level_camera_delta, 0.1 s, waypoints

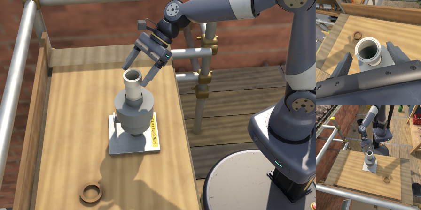R -67 787 803, -58 66 -48, -63 0 77, 84. Base. Camera 1098, 0 76 65, 100 0 0

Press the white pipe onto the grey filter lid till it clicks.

R515486506500500500513 B500500500
